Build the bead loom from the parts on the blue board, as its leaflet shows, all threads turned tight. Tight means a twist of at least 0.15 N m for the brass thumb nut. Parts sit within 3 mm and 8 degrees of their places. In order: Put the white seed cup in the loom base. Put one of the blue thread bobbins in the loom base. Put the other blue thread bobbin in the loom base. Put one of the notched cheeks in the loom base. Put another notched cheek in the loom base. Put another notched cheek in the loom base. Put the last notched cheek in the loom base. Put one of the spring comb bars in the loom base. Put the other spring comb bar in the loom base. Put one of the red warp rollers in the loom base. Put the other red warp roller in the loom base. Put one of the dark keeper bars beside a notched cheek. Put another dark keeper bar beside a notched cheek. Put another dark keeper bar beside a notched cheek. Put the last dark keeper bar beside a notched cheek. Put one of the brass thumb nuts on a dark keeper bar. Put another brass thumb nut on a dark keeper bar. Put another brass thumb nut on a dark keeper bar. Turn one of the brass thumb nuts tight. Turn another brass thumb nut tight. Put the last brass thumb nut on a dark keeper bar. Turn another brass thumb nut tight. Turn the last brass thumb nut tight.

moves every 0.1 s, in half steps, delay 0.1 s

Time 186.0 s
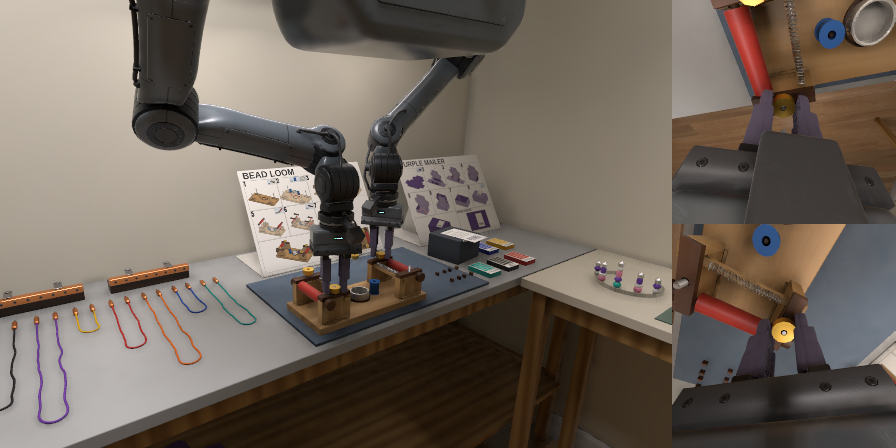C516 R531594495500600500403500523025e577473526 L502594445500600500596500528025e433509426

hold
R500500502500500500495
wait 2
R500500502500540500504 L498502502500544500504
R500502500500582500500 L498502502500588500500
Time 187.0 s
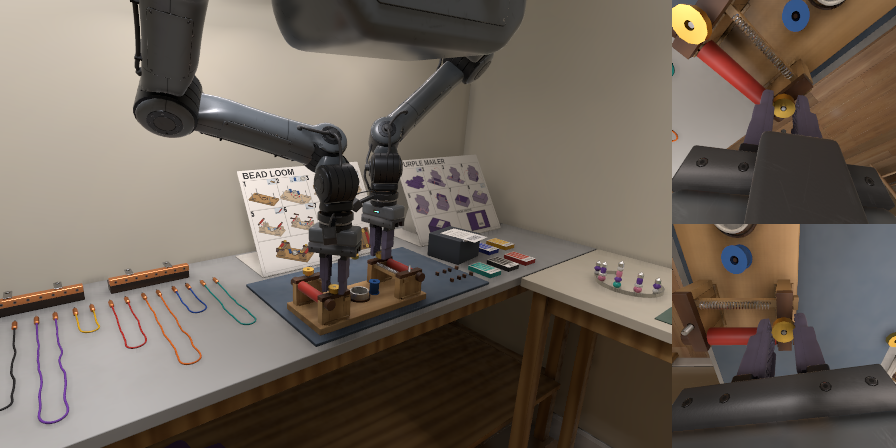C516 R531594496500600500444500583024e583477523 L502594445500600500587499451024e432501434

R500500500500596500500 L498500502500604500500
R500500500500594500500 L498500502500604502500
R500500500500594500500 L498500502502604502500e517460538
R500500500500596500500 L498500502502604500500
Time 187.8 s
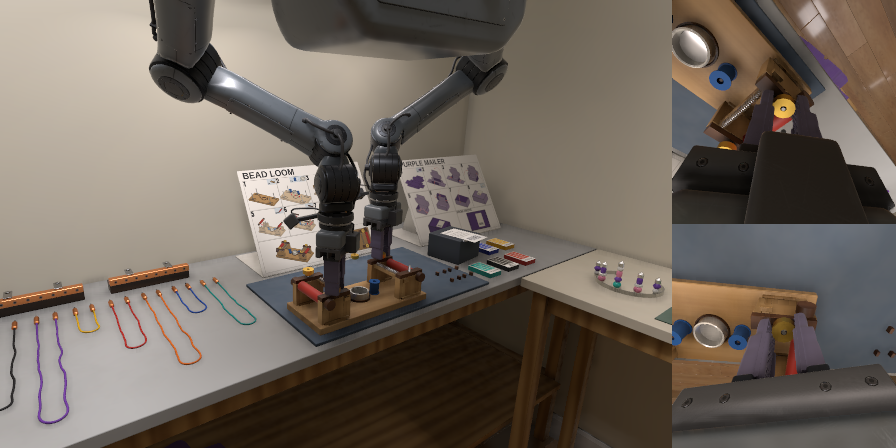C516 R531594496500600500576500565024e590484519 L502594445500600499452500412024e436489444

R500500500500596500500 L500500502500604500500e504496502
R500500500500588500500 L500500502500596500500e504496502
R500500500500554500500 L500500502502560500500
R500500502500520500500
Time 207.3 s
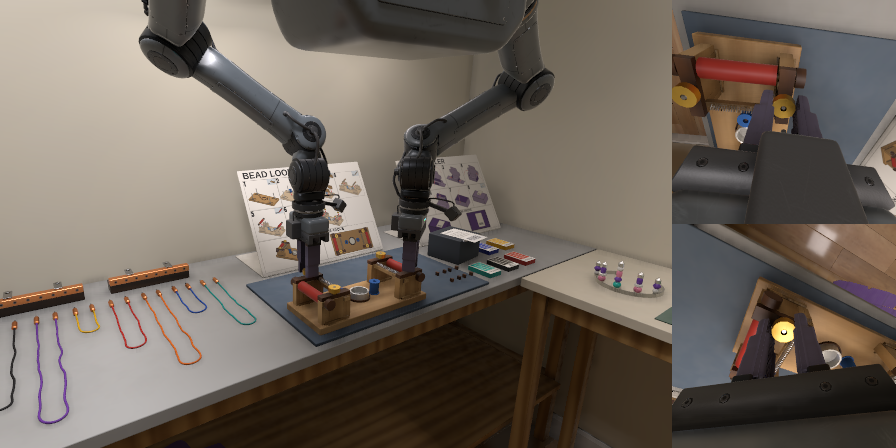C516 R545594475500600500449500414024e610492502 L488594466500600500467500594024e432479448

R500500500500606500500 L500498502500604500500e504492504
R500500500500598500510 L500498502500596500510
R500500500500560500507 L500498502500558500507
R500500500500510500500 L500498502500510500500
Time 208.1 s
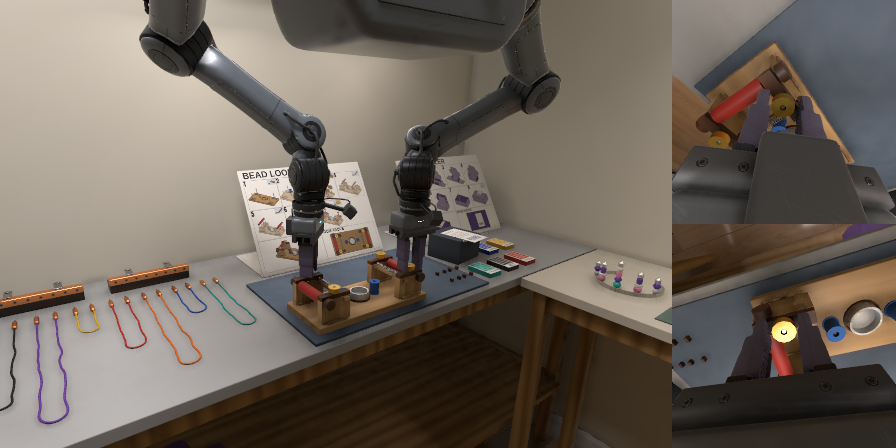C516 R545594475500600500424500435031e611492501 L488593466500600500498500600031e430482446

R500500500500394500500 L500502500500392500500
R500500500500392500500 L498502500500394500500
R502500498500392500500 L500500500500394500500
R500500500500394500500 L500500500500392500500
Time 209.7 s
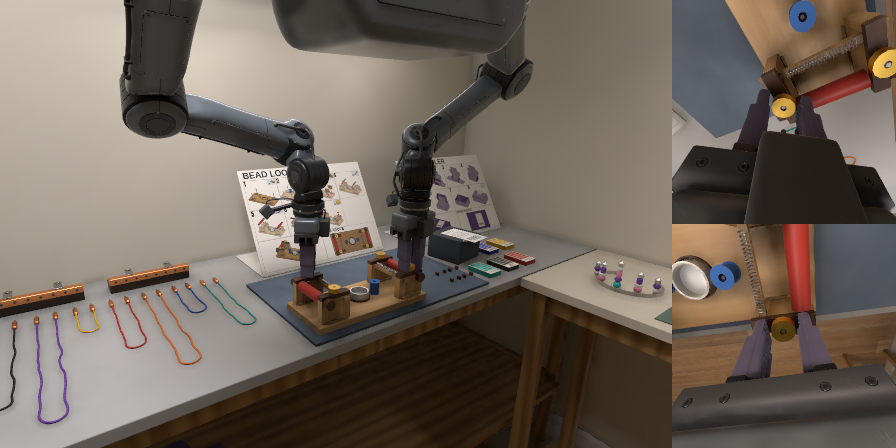C516 R545594475500600500566500575031e600484514 L488594466500600500516500401031e428504428

R500500500500394500500 L500500500500392500500e500500500
R502500500500394500500 L502500500500394500500e500500500
R500500500500394500500 L500500500500394500500e500500500
R498500500500392500500 L500500500500392500500e500500500
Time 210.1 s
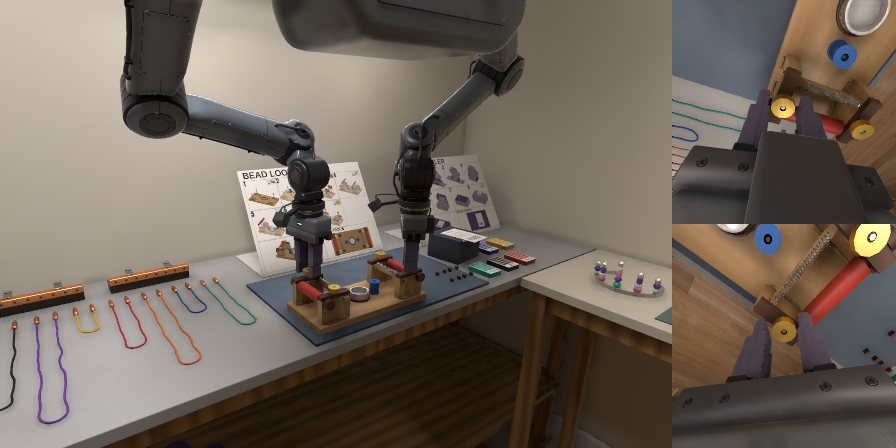C516 R545594475500600500491500600031e596482517 L488594466500600500583500444031e428504428

R498500500500392500500 L500500500500392500500e500500500
R500498500500394500493 L500500500500394500493e500504496
R502500500500394500500 L500500500500394500500
R502500500500400500500 L500500500500400500500
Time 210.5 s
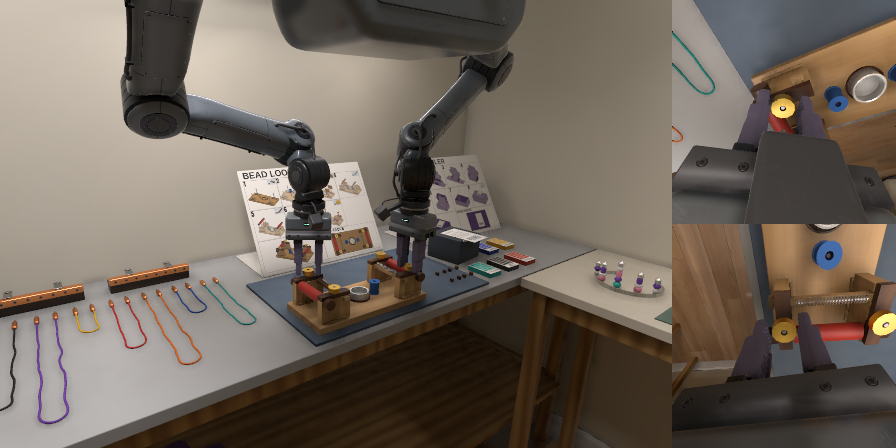C516 R545594475500600500421500561031e591480520 L488594466500600500597500522031e429506427

R500500500500438500500 L500500498500438500500
R498500500500478500500 L500500500500478500496
R500500500500496500495
L500500500500500500495
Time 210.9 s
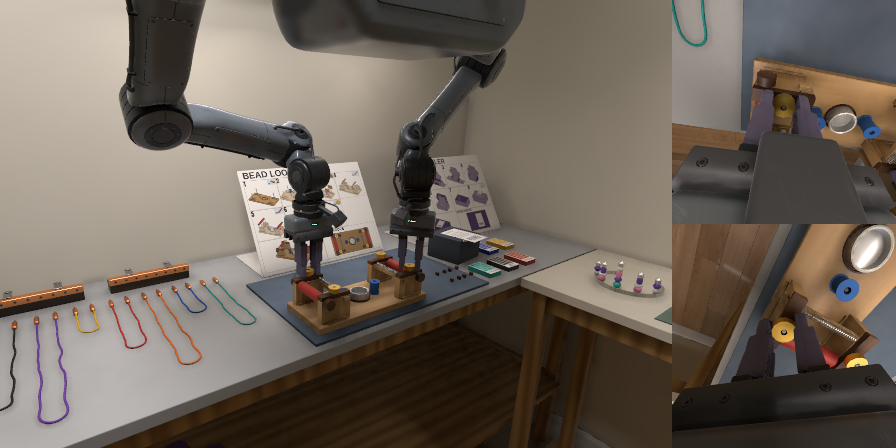C516 R545594475500600500404500526024e589479521 L488594466500600500582500558024e430508424

hold
hold
R500500500500546500500 L500500500500546500500e493484515
R500502500500592500500 L500502500500592500500
R500502500500606500500 L500502500500606500500
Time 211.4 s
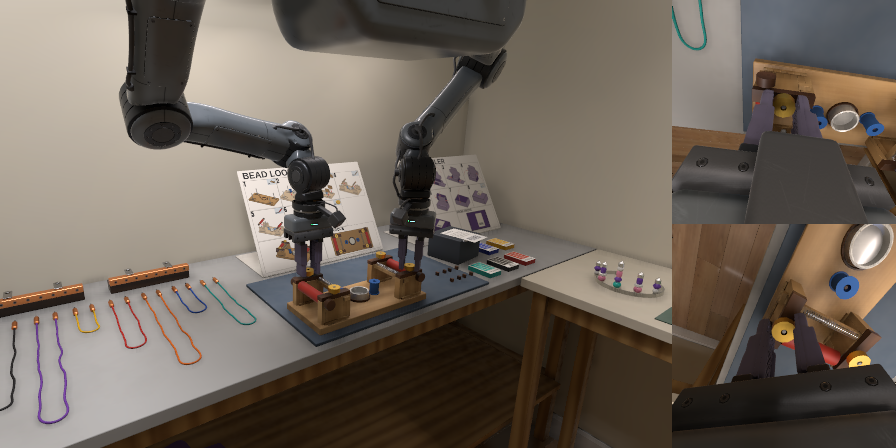C516 R545594475500600500413500549024e591480520 L488594466500600500593500536024e428505427

R500502500500608500500e523512486 L500502502500608500500
R500502500500608500500 L500502502500608500500
R500502500500608500500 L500500500500608500500e495464532
R500502500500608500500 L500500500500608500500
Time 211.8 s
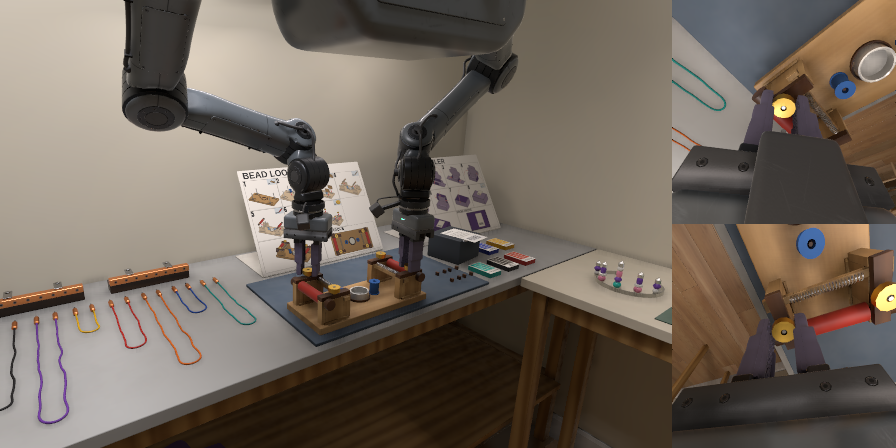C516 R545594475500600500477500597024e596483517 L488594466500600500590500457024e427498433

R500502500500608500500 L500500500500606500500
R500502500500608500500e517508488 L500500500500606500500e503462530
R500502500500606500500 L500500500500608500500
R500502500500606500500 L500500500500608500500
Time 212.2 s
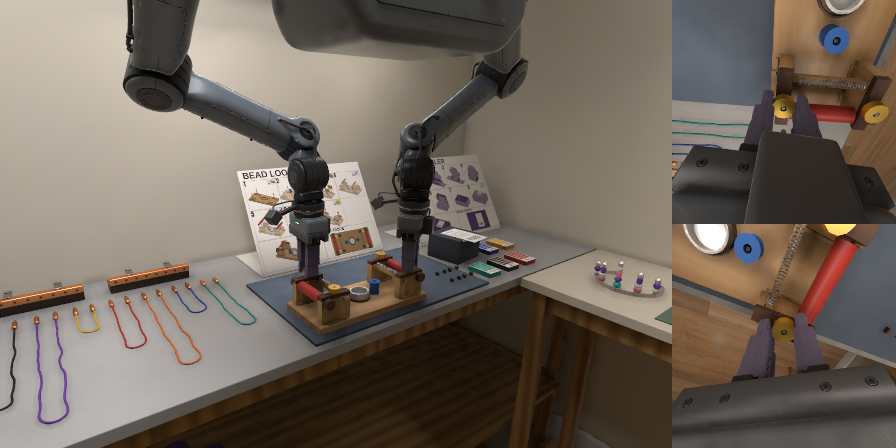C516 R545594475500600500556500583024e600485513 L488594466500600500529500404024e428490440

R500502500500608500500 L500500500502606500500
R500500500500608500500e513508489 L500500500502606500500e513458531
R500500498500608500500 L500500500500608500500
R500500498500608500500 L500500500500608500500
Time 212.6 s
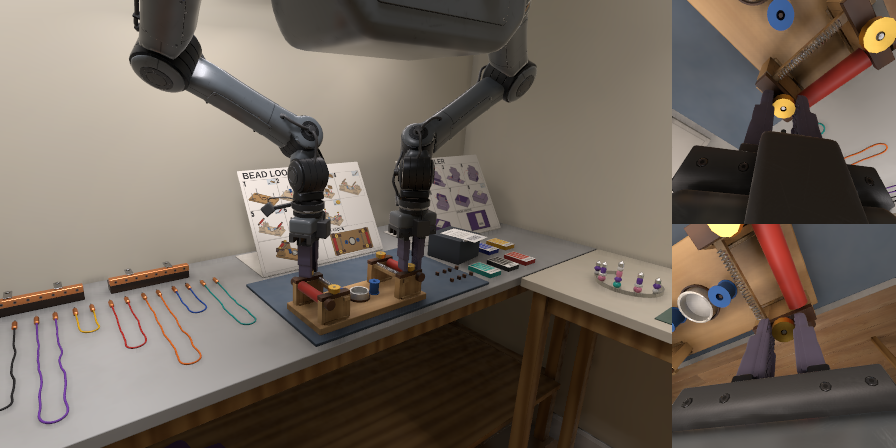C516 R545594475500600500599500516024e604487510 L488594466500600500450500413024e430482446

R500500498500608500500 L500500500500606500500e511480515
R500500498500606500500 L500500500502606500500e504494504
R500500500500606500500 L500500500502608500500e500504498
R500500500500608500500 L500500500500608500500e502500500
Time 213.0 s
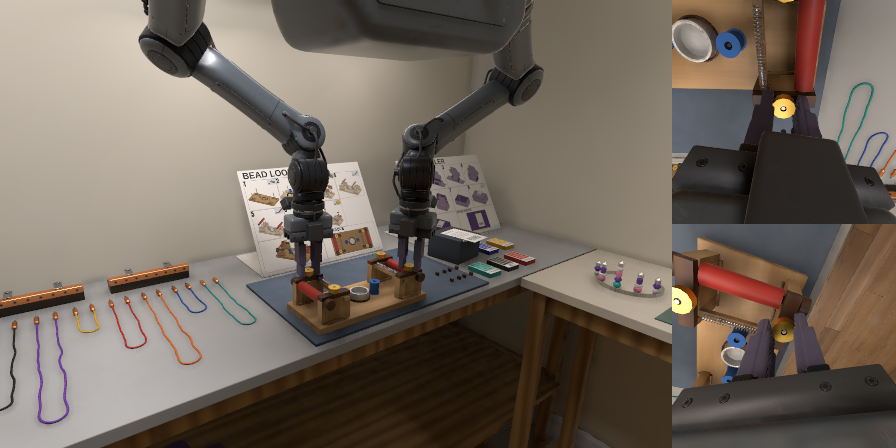C516 R545594475500600500579500439024e607489507 L488594466500600500403500478024e431479448

R500500500500608500500 L500500500500606500500e500500500
R500500500500608500500 L500500500500606500500e502502500
R500500500500608500500 L500500500500608500500e498504498
R500500500500606500500 L502498500500608500500e502502500
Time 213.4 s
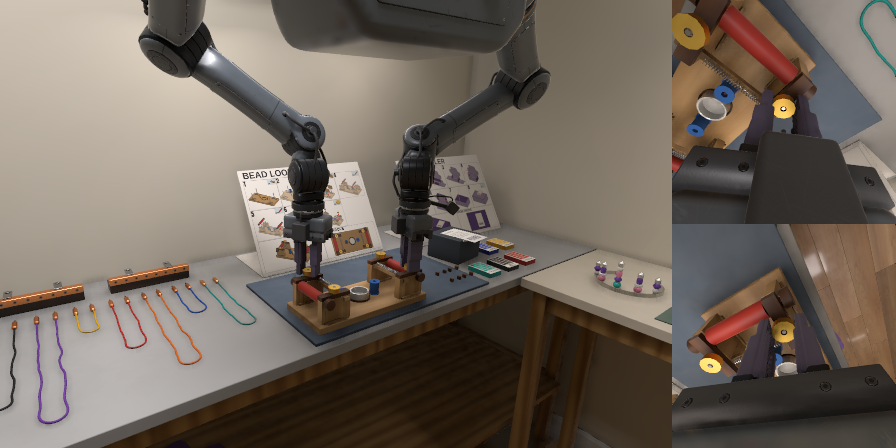C516 R545594475500600500508500400024e609491504 L488594466500600500417500556024e431479448

R500500500500606500500 L502498500500608500500e502498502
R500500500500608500500 L502498500500608500500e502496502
R500500500500608500500 L502498500500608500500e500498500
R500500500500608500500 L502498500500606500500e500498500
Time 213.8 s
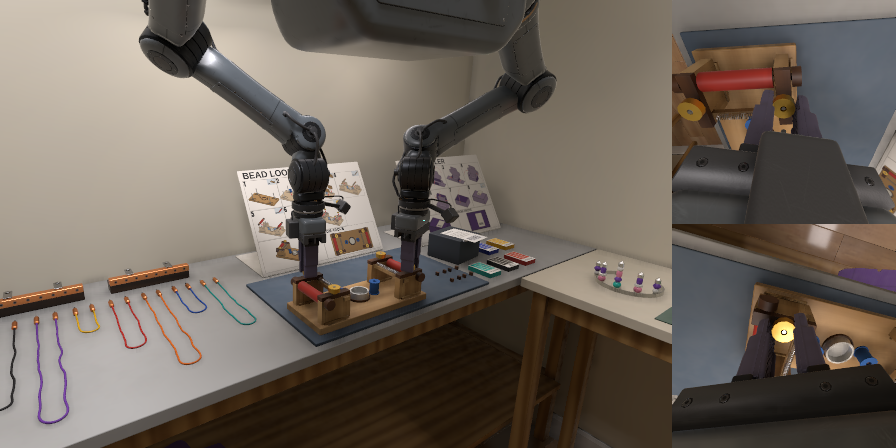C516 R545594475500600500433500426024e611493501 L488594466500600500485500599024e432479448

R500500500500600500510 L502498500500600500510e502494504
R500500500500560500507 L502498500500560500507
R500500500500510500500 L502498500500510500500
R500500500500456500500 L502498500500456500500
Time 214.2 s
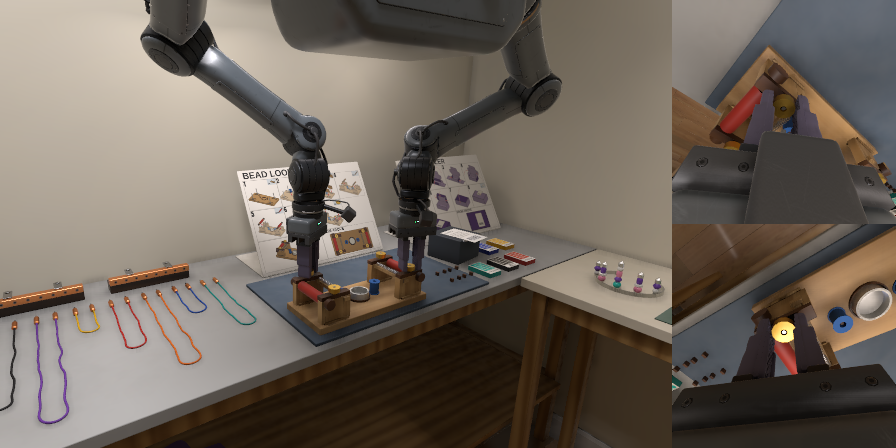C516 R545594475500600500404500474024e612494499 L488594466500600500540500592024e432478449

R500500500500414500500e491490515 L500498502500412500500
R500500500500396500500 L496502500500394500500
R500500502500392500500 L498502500500392500500
R500500500500392500500 L500500498500394500500
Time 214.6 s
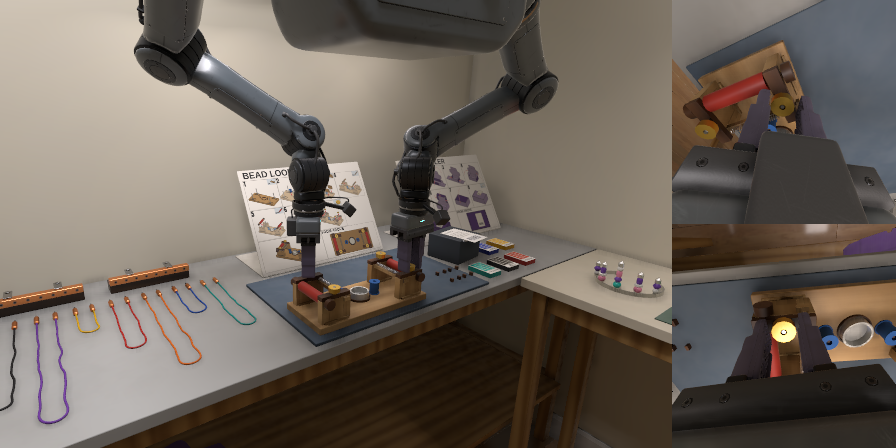C516 R545594475500600500438500421031e610492502 L488594466500600500477500597031e429486443

R500500500500392500500 L500500500500394500500
R500500500500392500500e488490517 L498502500500392500500
R500500500500394500500 L500500500500392500500
R500500500500394500500 L500500500500394500500
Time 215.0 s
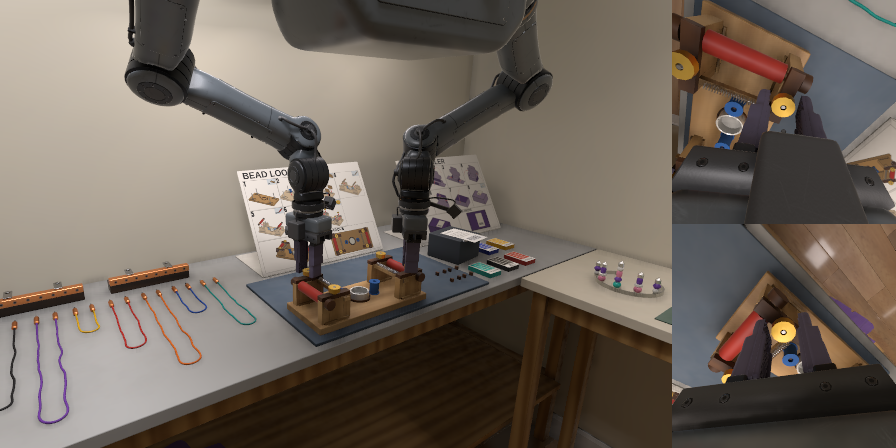C516 R545594475500600500516500401031e608490506 L488594466500600500413500549031e427494436

R500500498500392500500 L500500500500394500500
R500500500500392500500 L498500500500394502500
R500500500500394500500e486488517 L500500502500394502500
R500500500500394500500 L500502502500392500500
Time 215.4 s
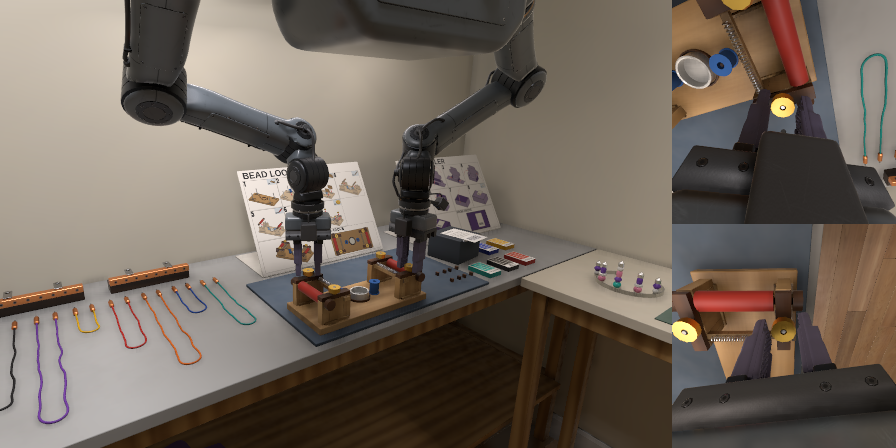C516 R545594475500600500583500445031e605488508 L488594466500600500405500470031e428502430

R500500500500394500500 L500502500500394500500e501516486
R500500500500392500500 L500500498500394500500e502508496
R500498502500392500500 L502498502500392500500e502502498
R500500500500394500500 L500500500500392500500e500496502
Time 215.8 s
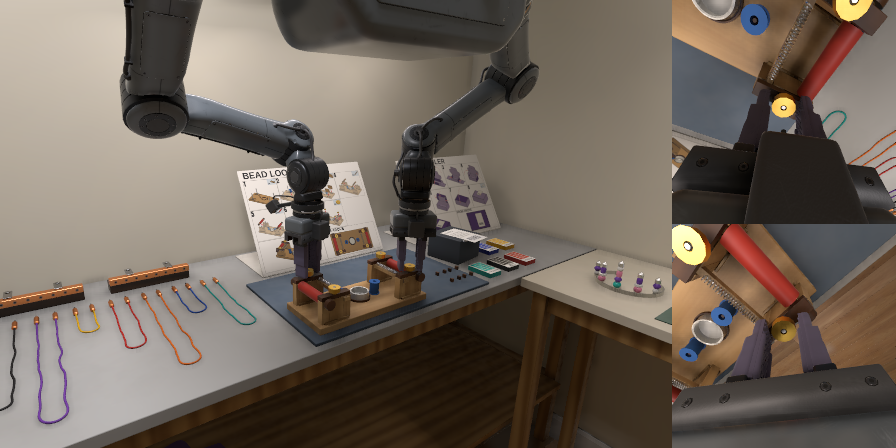C516 R545594475500600500597500523031e603486511 L488594466500600500457500410031e428504428

R500500500500394500500 L500500500500394502500e502500500
R500500500500392500500 L500500500500394500500e502504500
R500500500500392500500 L502500500500392500500e498498504
R500500498500394500500 L498498500500392500500e500500500
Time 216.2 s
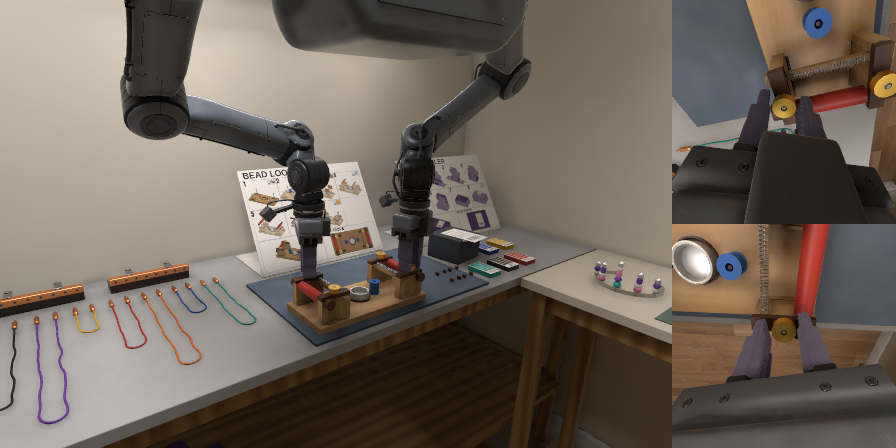C516 R545594475500600500550500587031e599484515 L488594466500600500536500407031e428504428

R500498500500394500500 L500498500500394500500e502502496
R500500500500392500500 L500502500500394500500e502502498
R500500500500392500500 L500500502500392500500e500500500
R500500500500394500500 L500500500500392500500e500500500
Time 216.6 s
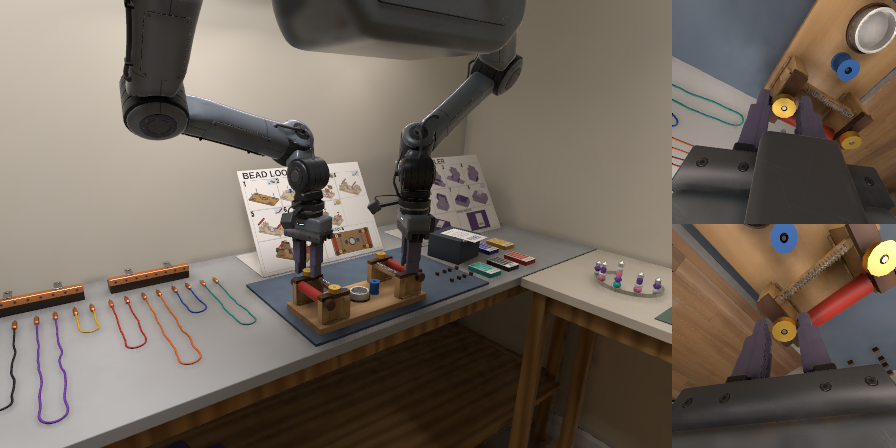C516 R545594475500600500470500595031e595482518 L488594466500600500593500463031e428505427

R500500500500394500493 L500500500500394500493
R500500500500392500500 L500500500500394500500e508522479
R500500500500400500500 L500500498500400500500
R500500500500438500500 L500500500500438500500
